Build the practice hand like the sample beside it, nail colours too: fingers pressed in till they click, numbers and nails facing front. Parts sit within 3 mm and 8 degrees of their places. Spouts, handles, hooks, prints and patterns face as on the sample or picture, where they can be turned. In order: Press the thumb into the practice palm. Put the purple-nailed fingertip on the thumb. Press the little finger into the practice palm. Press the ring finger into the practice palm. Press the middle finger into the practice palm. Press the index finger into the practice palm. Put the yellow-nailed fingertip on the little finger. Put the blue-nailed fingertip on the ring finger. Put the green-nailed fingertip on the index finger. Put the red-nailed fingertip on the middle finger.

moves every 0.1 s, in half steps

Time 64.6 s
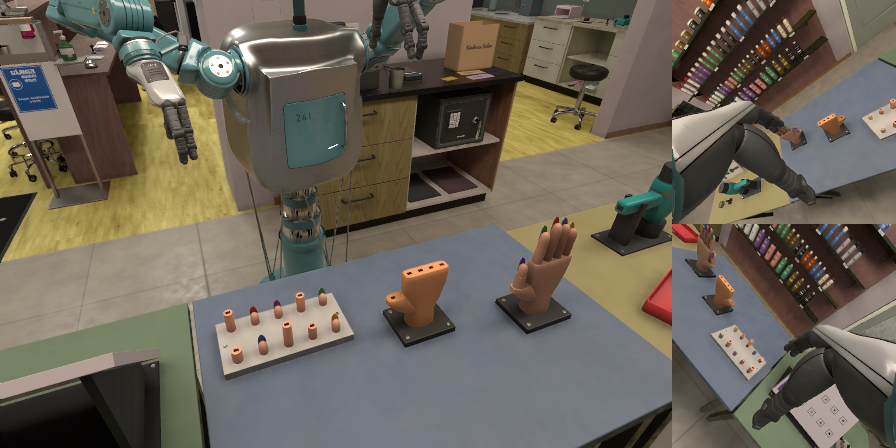C534 R429569419500600500556500417096t515488623i521606624m504606625e363522488 L526537455500600500444500583096t515512623i521394624m504394625e558511528

hold
B502497498
B509489492
B517477483
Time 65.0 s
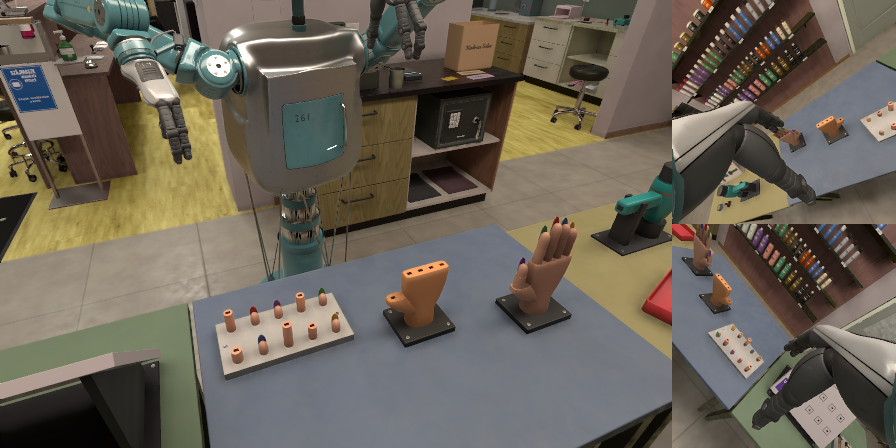C534 R426568417500600500555500416096t515488623i521606624m504606625e362522487 L524536451500600500445500584096t515512623i521394624m504394625e557511525

B524467476
B529459471
B532454467
B534451465
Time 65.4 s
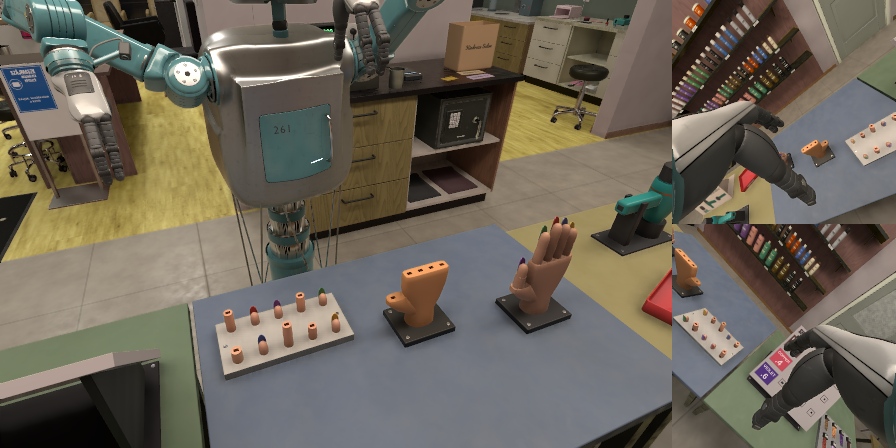C534 R404569399500600500547500411096t515488623i521606624m504606625e348522477 L505537424500600500453500588096t515512623i521394624m504394625e546511498

B533452466
B531457469
B526464473
B520472479
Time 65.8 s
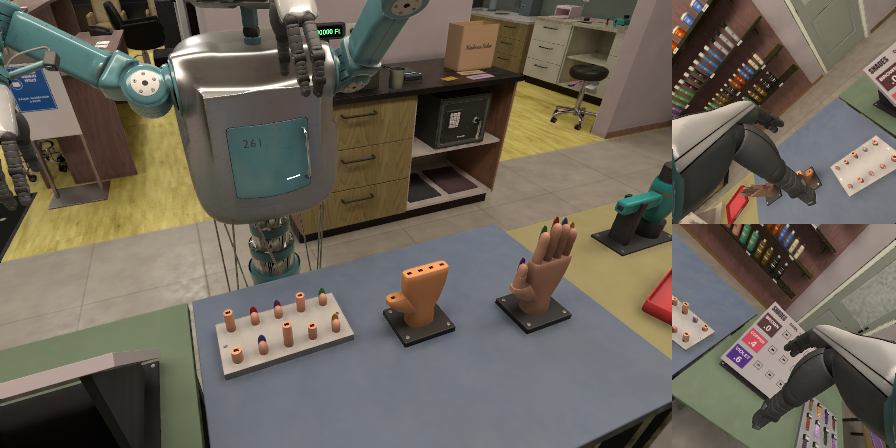C534 R382569383500600500538500408096t515488623i521606624m504606625e332522466 L483537399500600501462500592096t515512623i521394624m504394625e531511468

B513482487
hold
hold
hold
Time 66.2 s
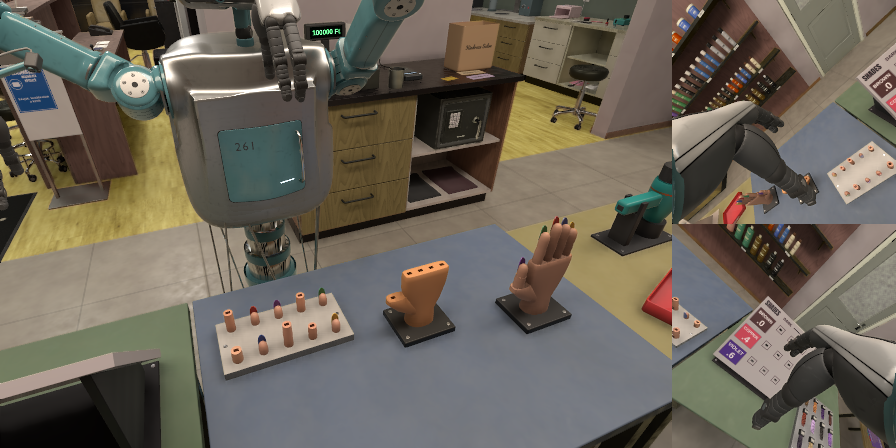C534 R378569382500600500537500407096t515488623i521606624m504606625e328522464 L480536396500600500463500593096t515512623i521394624m504394625e527511461

hold
hold
hold
hold
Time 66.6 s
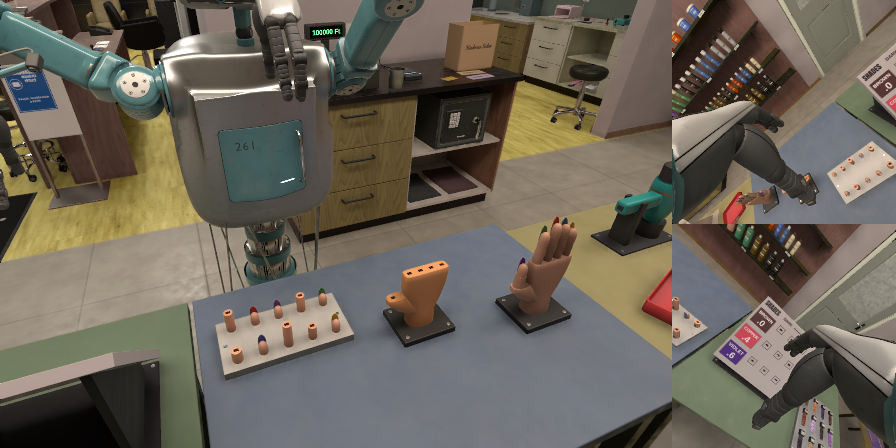C534 R378569382500600500537500407096t515488623i521606624m504606625e328522464 L480537396500600500463500593096t515512623i521394624m504394625e527511461

L496512497t500498501i500502501m500503500
L491530491t500492501i500508501m500508500
L485550485t500489501i500511501m500512500
L482568480t500488500i500512500m500512500
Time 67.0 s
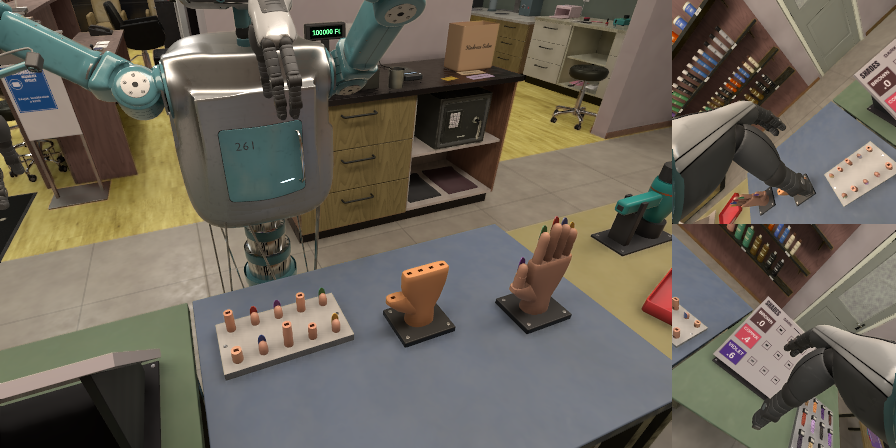C534 R378569382500600500537500407096t515488623i521606624m504606625e328522464 L478544394500600500463500593083t515502624i521405626m504404625e527514459

L476584477t500488500i500511500m500512500
L472594474t500488500i500511500m500512500e492534473
L471598472t500486500i500512500m500512500
L471598472t500488500i500511500m500512500
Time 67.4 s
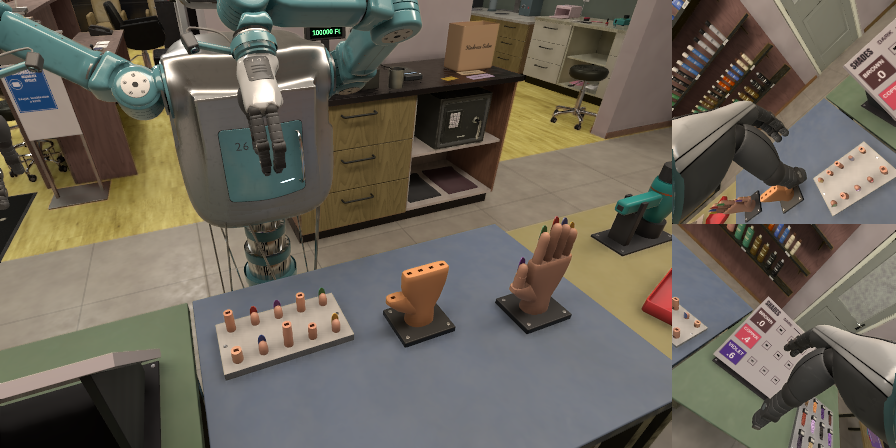C534 R378569382500600500537500407096t515488623i521606624m504606625e328522464 L472565388500600500463500593052t515487624i521420626m504419625e525521452

L473598472t500489500i500512500m500512500
L473598472t500491500i500507500m500507500
L472598474t500498500i500506500m500505500e482576462
Re500500500 L472596474t500497500m500503500e482588462
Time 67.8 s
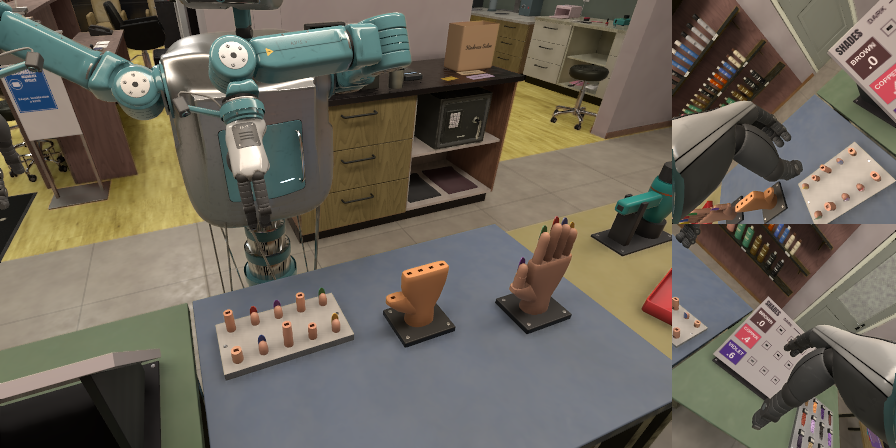C534 R378569382500600500537500407096t515488623i521606624m504606625e328522464 L466586382500600501463499593034t515478624i521430626m504429625e520534445

L473598472m500501500e476588470
L471598472500502500500t501489498i500508498m500504499e474584478
L471598472t500499500i500502500m500501500e470588482
L472596474t499501500i500498500e464582488
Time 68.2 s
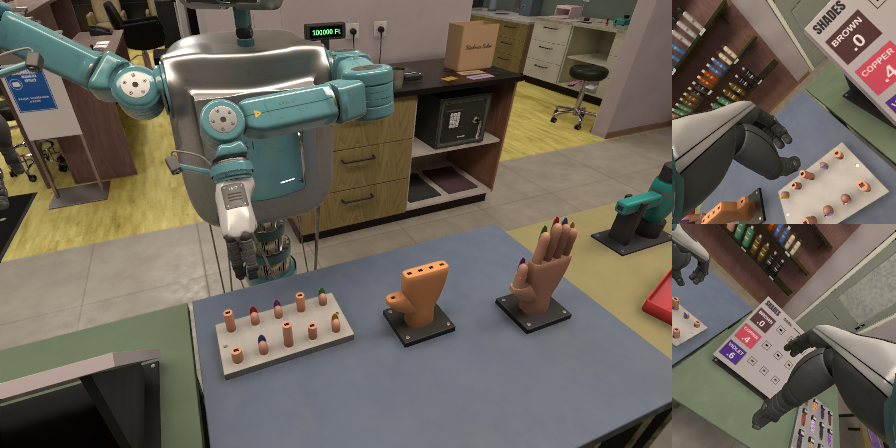C534 R378569382500600500537500407096t515488623i521606624m504606625e328522464 L460607376500600501464499593025t516473624i521434625m504432625e514553439

L474594473i500496501e463582495
L475588475e461572499
L477576479e461564503
L483562482e467552507
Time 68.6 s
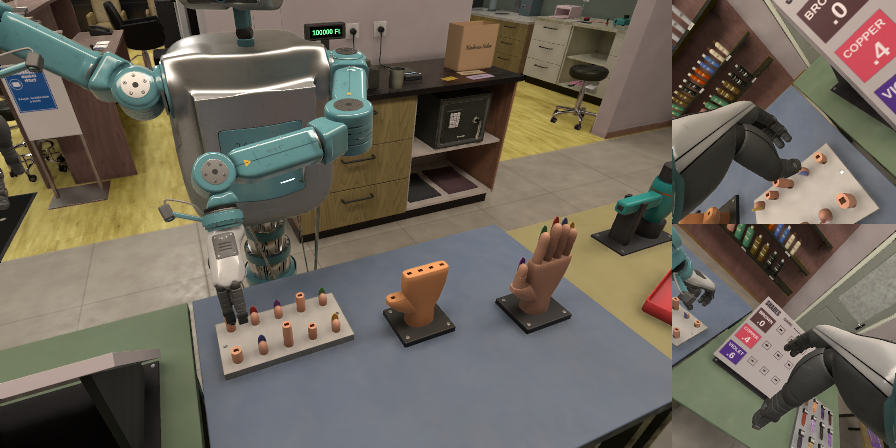C534 R378569382500600500537500407096t515488623i521606624m504606625e328522464 L455625371500600501464499593029t515475624i521431626m504431625e505569439

L489544488
L492530493
L495514496
L499504498
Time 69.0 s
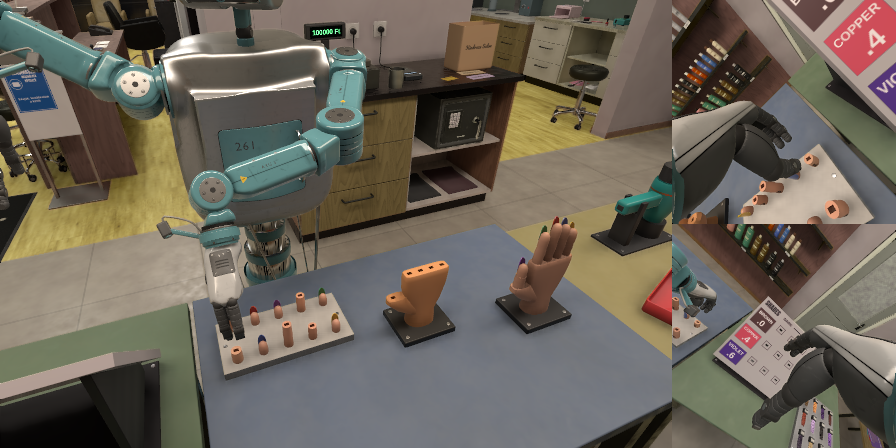C534 R378569382500600500537500407096t515488623i521606624m504606625e328522464 L453630370500600501464499593029t515475624i521431626m504431625e501574439

hold
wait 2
L500512500
L499526498498500501500e497522504
L499542498e493538508
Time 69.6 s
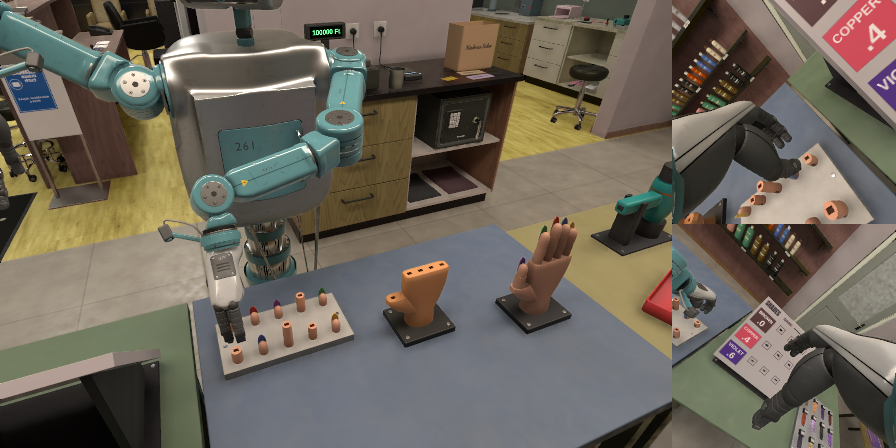C534 R378569382500600500537500407096t515488623i521606624m504606625e328522464 L453633370500600500464500593029t515475624i521431626m504431625e501576440

L501554497
L502558499
L500552500
L498540501e487528509
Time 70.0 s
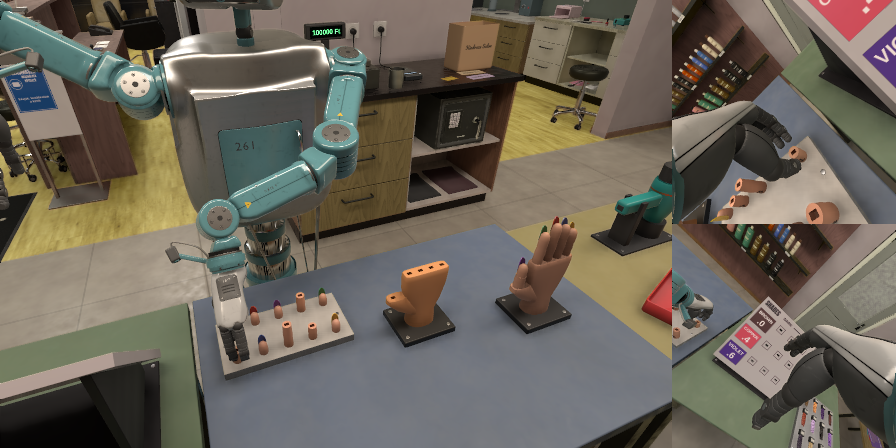C534 R378569382500600500537500407096t515488623i521606624m504606625e328522464 L454645369500600500464500593029t515475624i521431626m504431625e498583442

L498526501e491524509
L500514500499500498500
hold
hold
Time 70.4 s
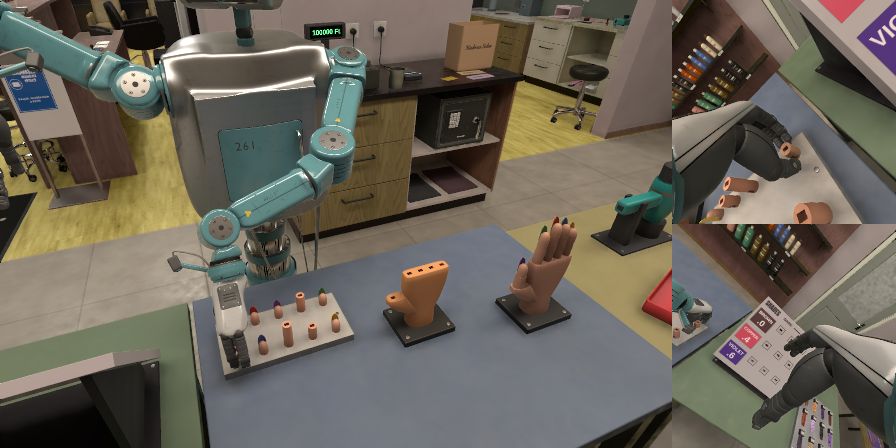C534 R378569382500600500537500407096t515488623i521606624m504606625e328522464 L453648369500600500464500593029t515475624i521431626m504431625e497586443

hold
Lt500495500i500506500m500505500
hold
Li500506500m500505500
Lt500496500i500506500m500505500
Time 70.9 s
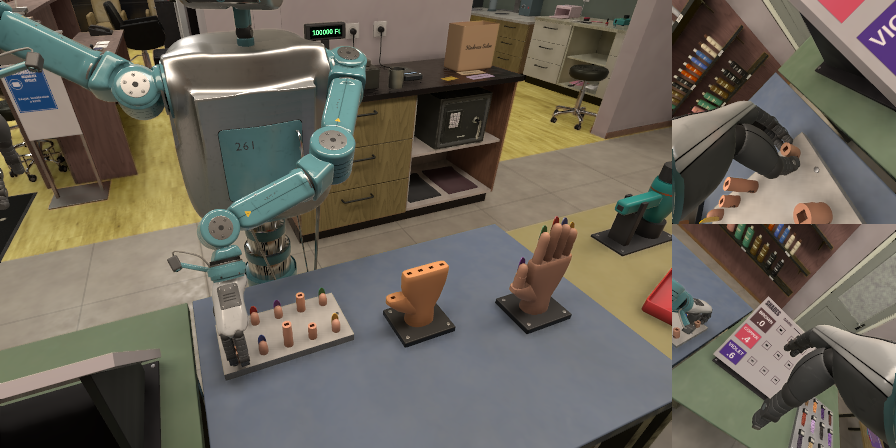C534 R378569382500600500537500407096t515488623i521606624m504606625e328522464 L453648369500600500464500593020t515471624i521437626m504436625e497586443

Li500506500m500505500
Lt500497500i500502499m500505500
Lt500502500i500501499m500505500
Lm500503500
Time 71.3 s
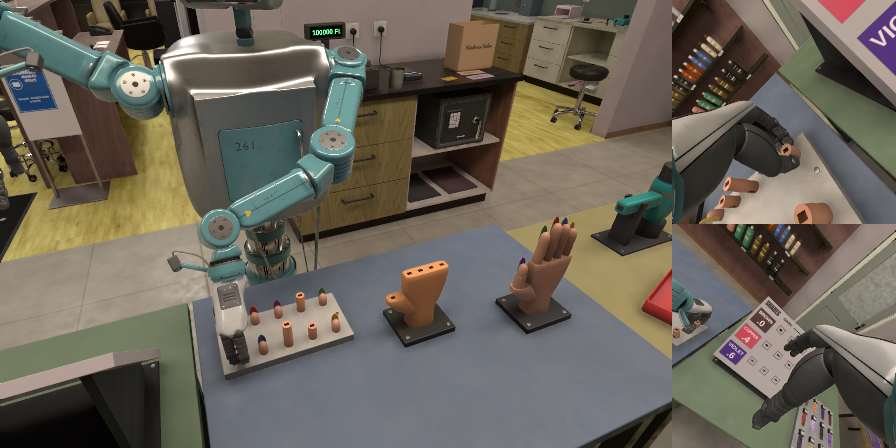C534 R378569382500600500537500407096t515488623i521606624m504606625e328522464 L453648369500600500464501593015t515470625i521439626m504441626e497586443

Lt501495499i500506499m500500499
Lm500500499
L500494500
L500480500m500502499
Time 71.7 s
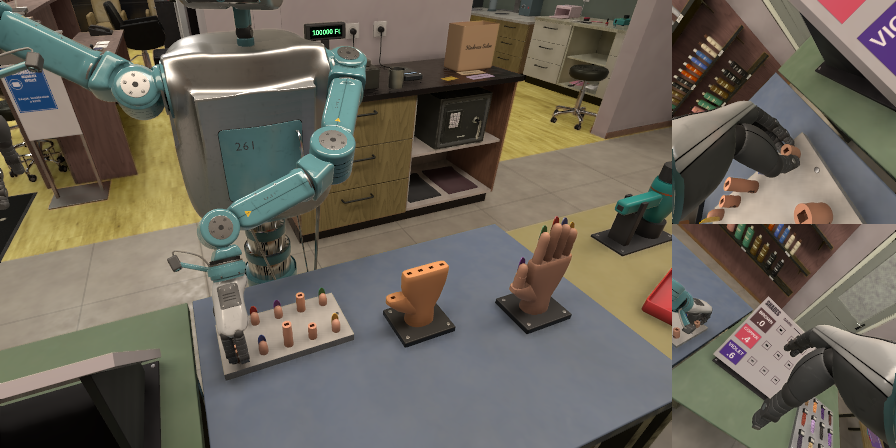C534 R378569382500600500537500407096t515488623i521606624m504606625e328522464 L453648369500600500464500593014t515470624i522440626m504441625e497586443

L504460500
L511438503t500495499
L527426508
L551426513
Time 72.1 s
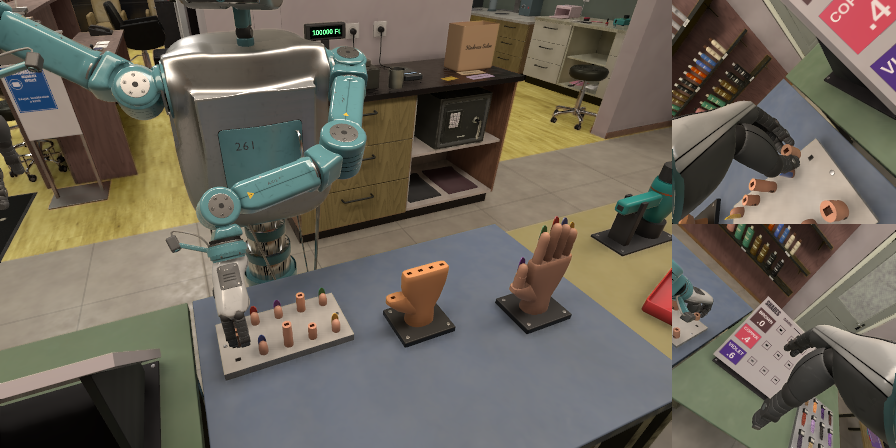C534 R378569382500600500537500407096t515488623i521606624m504606625e328522464 L456636370500600499464501593014t515470625i522441626m504442625e503582441

L574440519m500501500e592474497
L590458523501498502500t501494499e602482508
L599472526t501493498i499505498e601490518
L600484527e597496527
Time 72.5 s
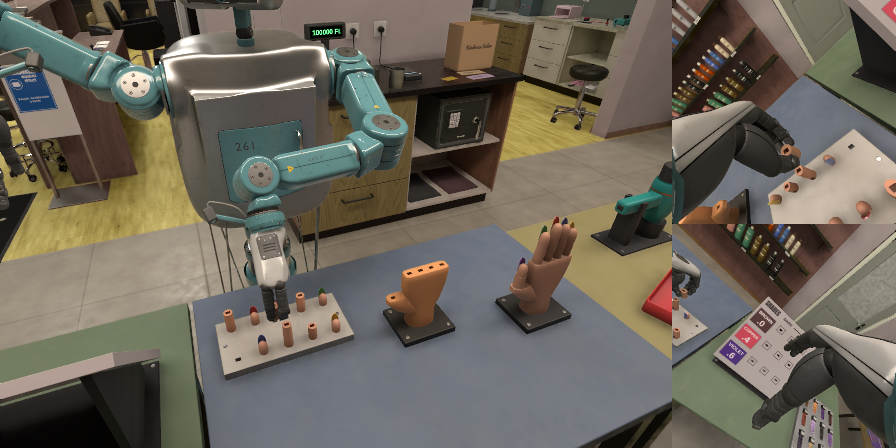C534 R378569382500600500537500407096t515488623i521606624m504606625e328522464 L474626375499600499463501593014t515470625i521441626m504442625e524578443

L601490526e593498533
L601494526502498499500e587498539
L601494526e583494543
L601494526e579494548
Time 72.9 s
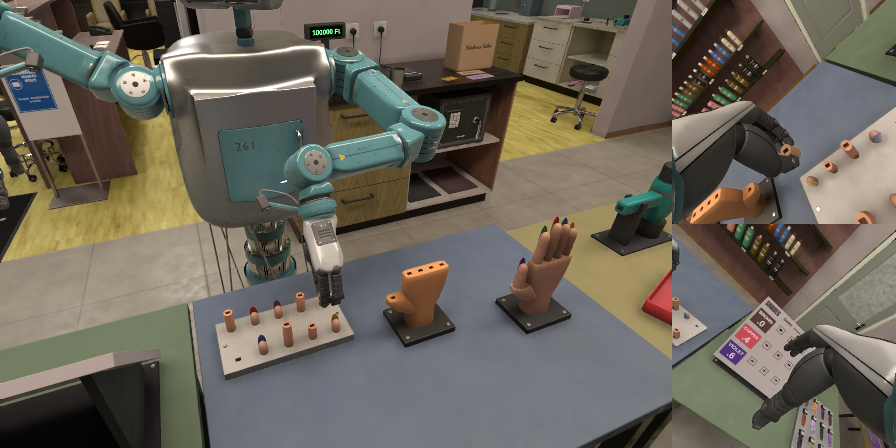C534 R378569382500600500537500407096t515488623i521606624m504606625e328522464 L496624381500600499462501593014t515470624i521441626m504442625e544577451

L600492527e575494553
L594492526500498500500e569492555
L586496523
L571498518
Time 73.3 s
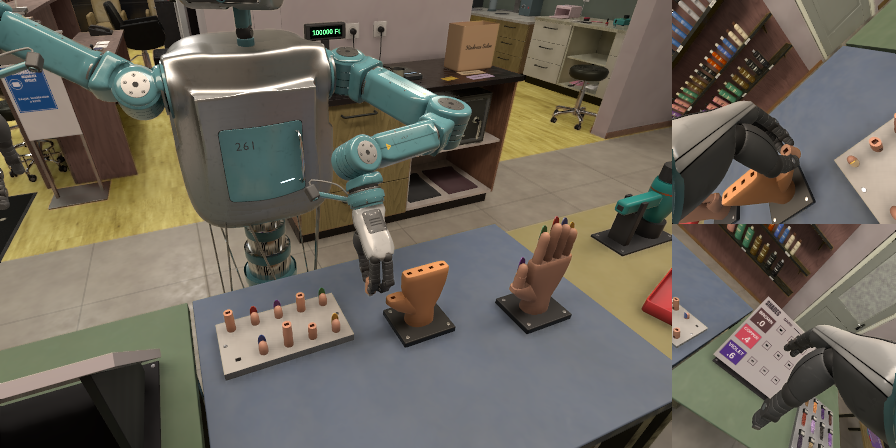C534 R378569382500600500537500407096t515488623i521606624m504606625e328522464 L516622386500600499462501592014t515470624i521441626m504442625e559576463

L553502514
L537504509
L522506506
hold
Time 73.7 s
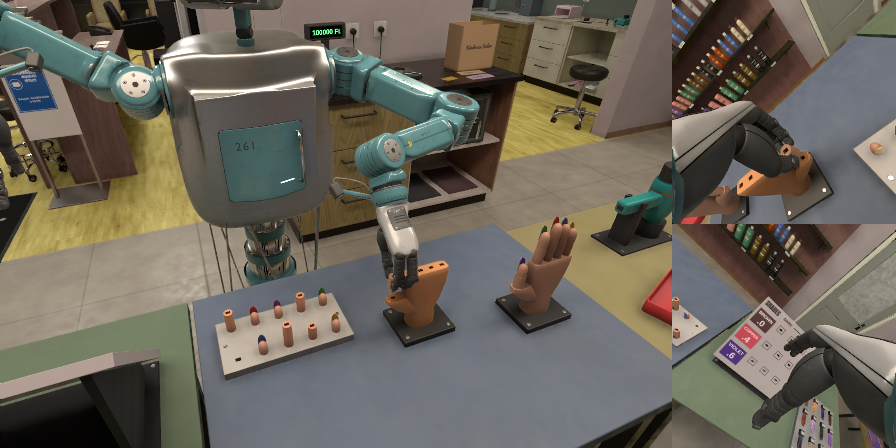C534 R378569382500600500537500407096t515488623i521606624m504606625e328522464 L525623389500600499462501592014t515470624i521441626m504442625e564576469

hold
hold
L502508499
L502518499
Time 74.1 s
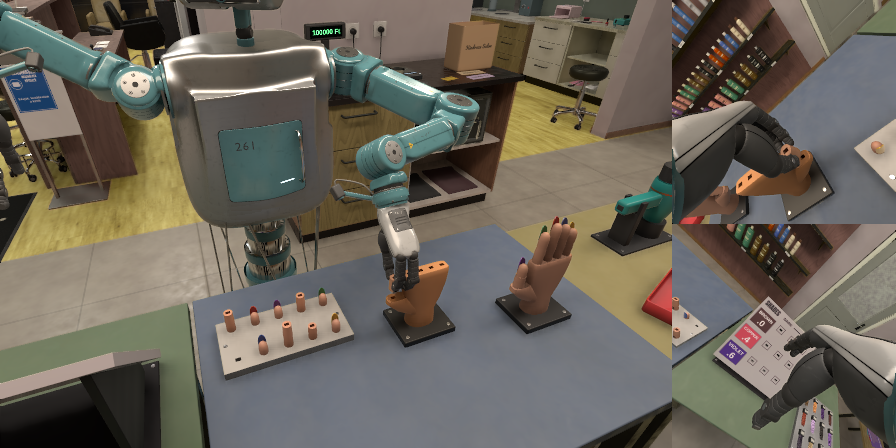C534 R378569382500600500537500407096t515488623i521606624m504606625e328522464 L526624389500600499462501592014t515470624i521441626m504442625e564576469

L500518500
L500512500
L500510500
L500510500
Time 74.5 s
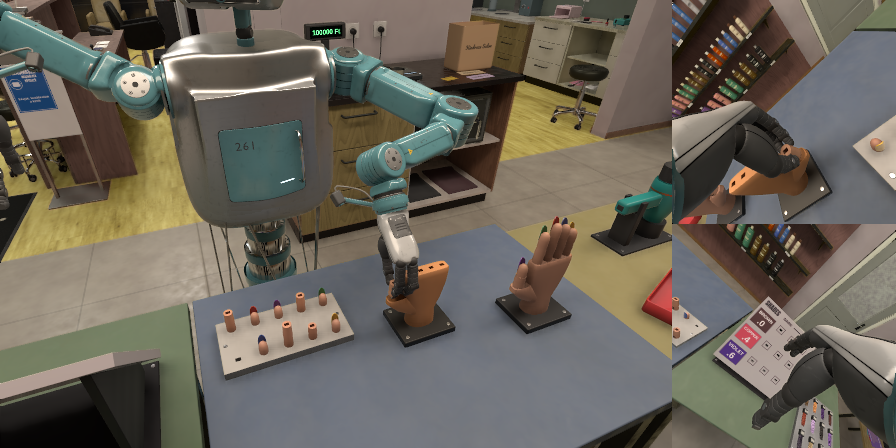C534 R378569382500600500537500407096t515488623i521606624m504606625e328522464 L526627389500600499462501592014t515470624i521441626m504442625e563578469

hold
hold
hold
L500514500t501488497i500510497m500503499
L500526500t502479493i499515494m500506497
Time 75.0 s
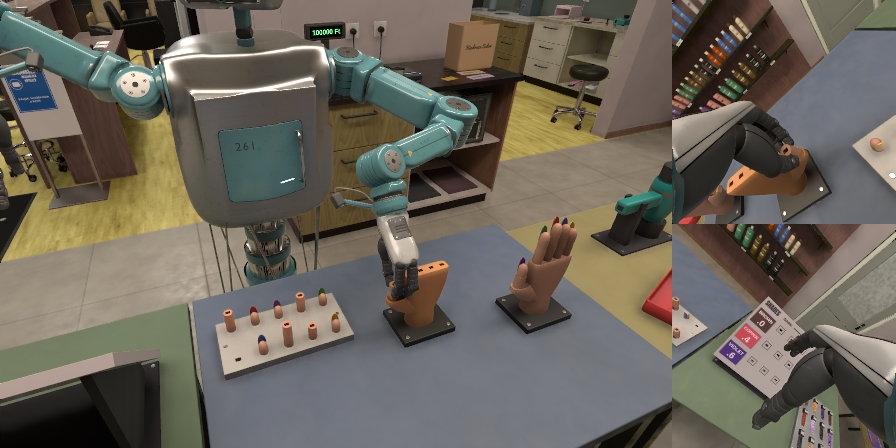C534 R378569382500600500537500407096t515488623i521606624m504606625e328522464 L525628389500600499462501592013t515469624i521441626m504442625e563579469

L500530500t503474491i499519493m500507497
L501532502
L502536504i498518493e498508501
L504536503t503475490i497515493m501507497
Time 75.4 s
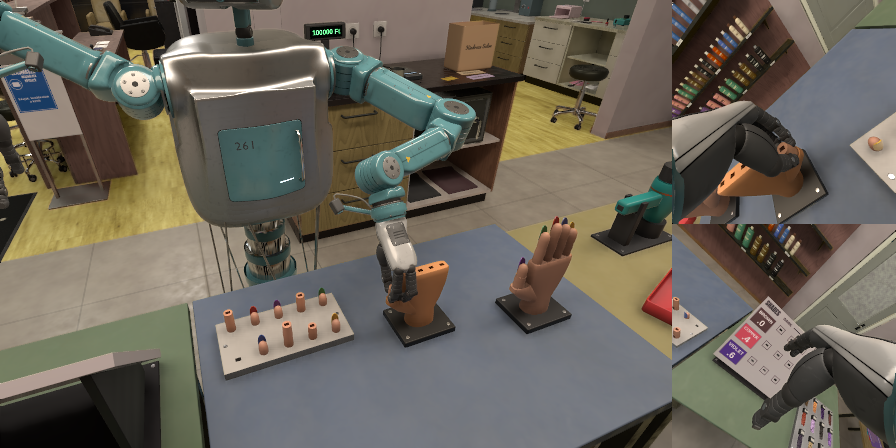C534 R378569382500600500537500407096t515488623i521606624m504606625e328522464 L525631388500600498462502592010t515468624i523444625m503443625e563580469

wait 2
L505530504
hold
L505526504
L505510502
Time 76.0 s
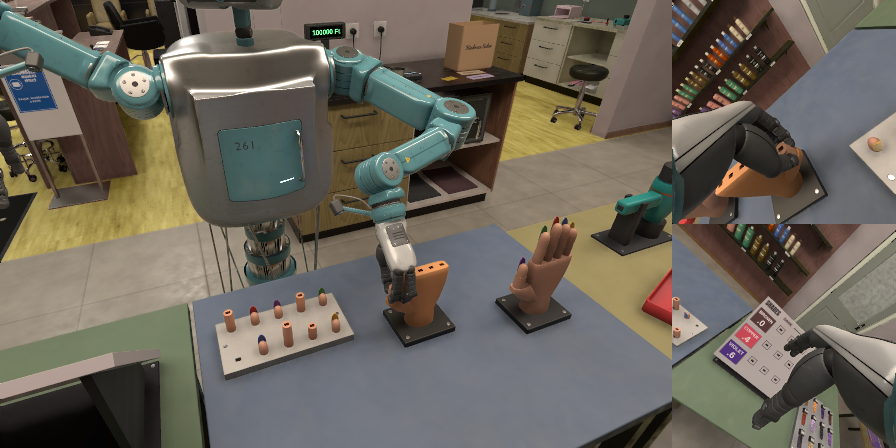C534 R378569382500600500537500407096t515488623i521606624m504606625e328522464 L525631388500600498462502592010t515468624i522444624m503442624e563580469

L504496500
L504492500
hold
hold
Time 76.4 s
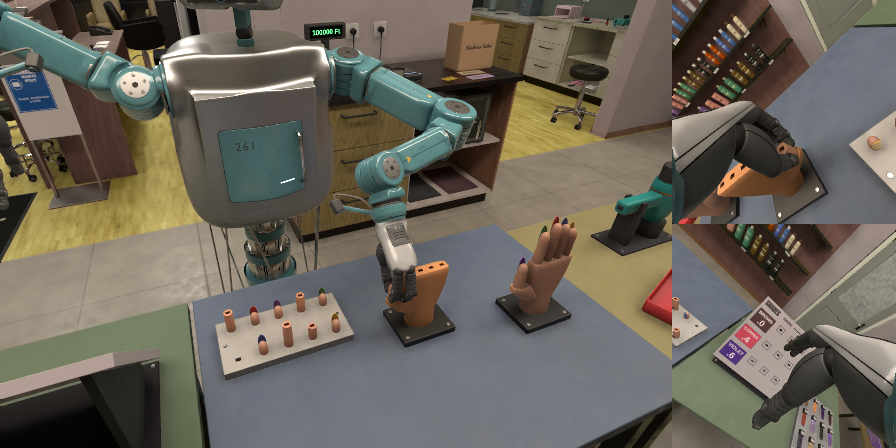C534 R378569382500600500537500407096t515488623i521606624m504606625e328522464 L525631388500600500462500592010t515468624i522443625m503442625e563580469

L504496500t501487496i499508497m501504498
L504500500t500501500i500501500m500501500
Li500499500m500499500
L504496500t500501500i500499500m500498500
L504486498t500501500i500498500m500497500
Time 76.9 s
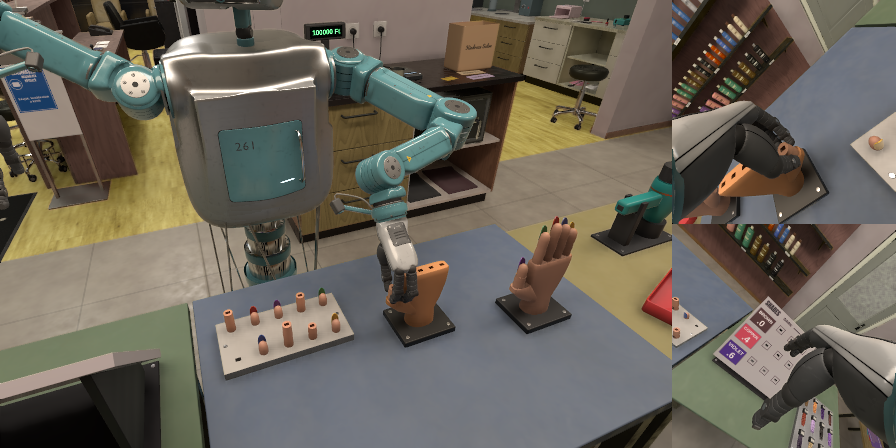C534 R378569382500600500537500407096t515488623i521606624m504606625e328522464 L525631388500600499462501592015t516470624i523441625m504441625e563579469

L502468499t499502500i500498500m500497500
L498444501t499506500i499491500m500492500
L489430501t499507500i499492500
L457440505t500503500e487468475
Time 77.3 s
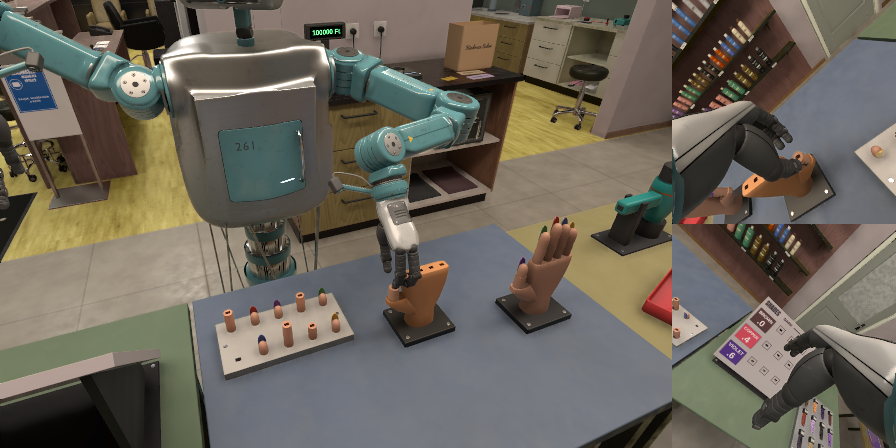C534 R378569382500600500537500407096t515488623i521606624m504606625e328522464 L524618388500600499461501592030t515477624i522433625m504433625e563575468

L421460509t500499500i499498500
L399486512
L396508514
L396520514
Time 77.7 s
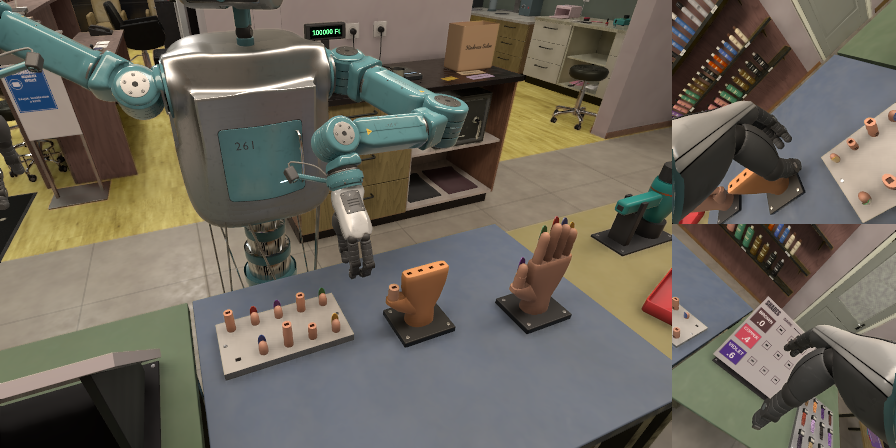C534 R378569382500600500537500407096t515488623i521606624m504606625e328522464 L503616391500600499461501592029t515475624i521432625m504432625e555574458

L396524514500502500500e438514454
L398530513e433514457
L402536513e429520462
L407546513
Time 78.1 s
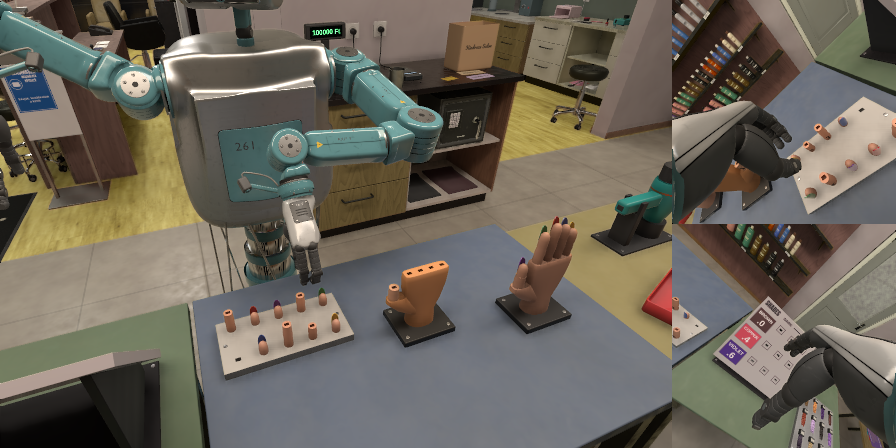C534 R378569382500600500537500407096t515488623i521606624m504606625e328522464 L481623394500600499462501593029t515475624i521432625m504432625e540577449

L414558510500502500500
L438574507
L463584504
L486580503e483536507
